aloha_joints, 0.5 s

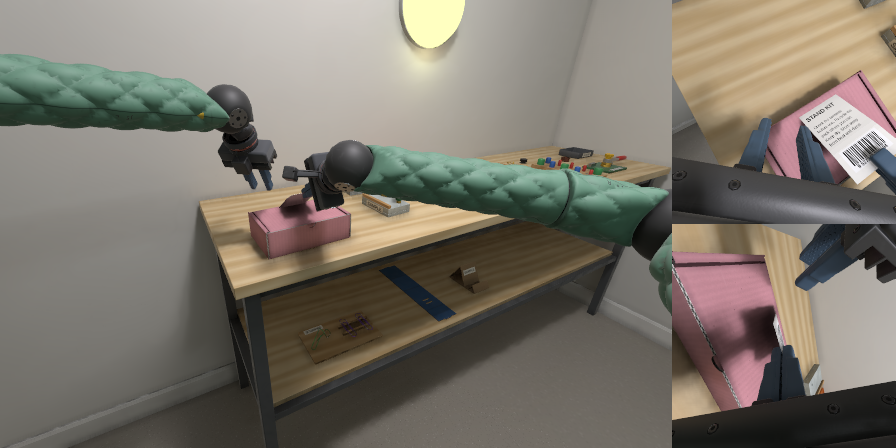R joints 95 41 -85 112 -133 59 -29, 872 -46 132, 80 32 -50, 47 19 87, 0. L joints 121 30 -115 91 -82 57 39, 923 63 141, 47 -18 -87, -37 -93 0, 30. Torso joints 443. Base. Head -8 24. Camera 154 -13 385, 90 -12 -42, -14 -99 0
[2.118, 0.519, -2.008, 1.595, -1.435, 0.997, 0.681, 0.28, 1.660, 0.718, -1.484, 1.953, -2.329, 1.037, -0.504, 0.00, 0.443, 0.000, 0.000, 0.000, -0.138, 0.427]

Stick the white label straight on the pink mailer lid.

[2.073, 0.424, -2.005, 1.533, -1.457, 0.975, 0.729, 0.28, 1.632, 0.735, -1.508, 1.986, -2.382, 1.025, -0.466, 0.02, 0.444, 0.000, 0.000, 0.000, -0.138, 0.427]
